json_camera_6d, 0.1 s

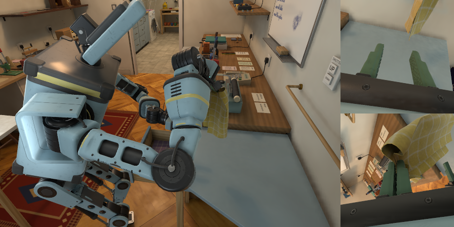R 172 -95 733, 59 27 76, -47 88 5, 2. L 108 57 944, 94 23 -27, -35 50 -80, 45. Base. Camera 1459, -4 -84 -55
{"right": {"position": [0.172, -0.095, 0.733], "rotation": [0.657, 0.388, -0.646, -0.471, 0.881, 0.050], "gripper": 0.002}, "left": {"position": [0.108, 0.057, 0.944], "rotation": [0.053, -0.837, -0.545, -0.349, 0.496, -0.795], "gripper": 0.045}, "base": [0.000, 0.000, 0.000]}

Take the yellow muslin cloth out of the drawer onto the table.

{"right": {"position": [0.170, -0.103, 0.728], "rotation": [0.657, 0.388, -0.646, -0.471, 0.881, 0.050], "gripper": 0.003}, "left": {"position": [0.114, 0.054, 0.936], "rotation": [-0.021, -0.854, -0.521, -0.416, 0.481, -0.772], "gripper": 0.039}, "base": [0.000, 0.000, 0.000]}
